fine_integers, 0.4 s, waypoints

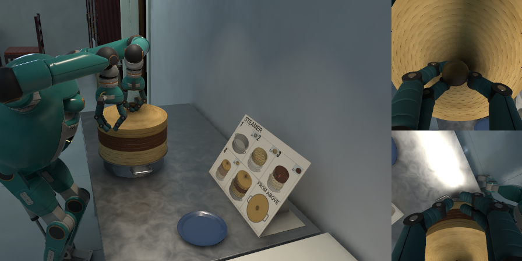R 403 -281 295, 0 0 -100, -100 1 0, 10, tips 0 -14 145, 12 13 147, -12 13 147. L 416 -31 270, -8 13 -99, 96 26 -4, 5, tips 0 14 144, 12 -16 146, -12 0 144. Base. Camera 730 -1276 764, -3 91 -42, 100 6 6
40283,-28125,29534,-22060,22305,-10,960,0,-1403,14544,1152,1260,14652,-1151,1274,14671,41570,-3061,27005,-18298,-23796,-780,471,0,1395,14358,1152,-1615,14649,-1152,42,14435,0,0,0

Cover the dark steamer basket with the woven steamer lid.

40281,-28124,29539,-22072,22279,-4,5283,0,-3535,14550,1151,3463,14656,-1151,3483,14672,41566,-3059,26911,-18292,-23791,-791,1173,0,1794,14391,1151,-2010,14683,-1151,-393,14461,10,-15,1
